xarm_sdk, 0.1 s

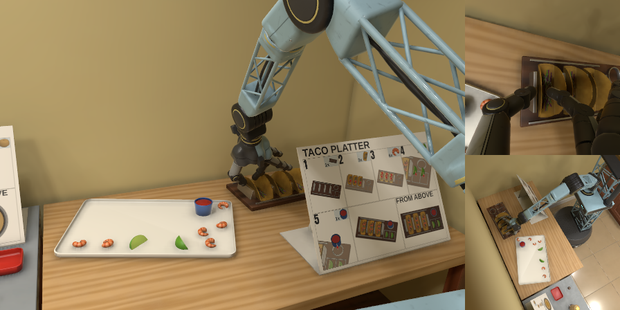R 889 126 932, 44 -17 -88, 15 -95 26, 18, tips 0 -23 176, 30 125 157, 0 18 178, -30 123 159. Camera -207 509 1461, 89 -26 -37, -27 -96 4
arm.set_servo_cartesian([889.1, 126.0, 932.1, 163.3, -23.3, 15.7])
arm.set_gripper_position(101)
arm.move_thumb(0.0, -23.4, 176.4)
arm.move_index(30.3, 124.6, 157.1)
arm.move_middle(0.0, 18.0, 178.3)
arm.move_ring(-30.3, 122.6, 158.9)

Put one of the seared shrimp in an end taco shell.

arm.set_gripper_position(81)
arm.move_thumb(0.0, -19.9, 176.1)
arm.move_index(30.3, 124.6, 156.8)
arm.move_middle(0.0, 17.8, 178.3)
arm.move_ring(-30.3, 125.6, 155.9)
